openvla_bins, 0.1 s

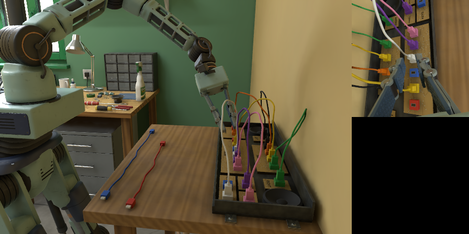R 157 19 877, 27 88 -38, -95 30 3, 24. Base. Camera 384, -1 -96 -29

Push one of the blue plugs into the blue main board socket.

114 125 131 130 118 124 44 128 128 128
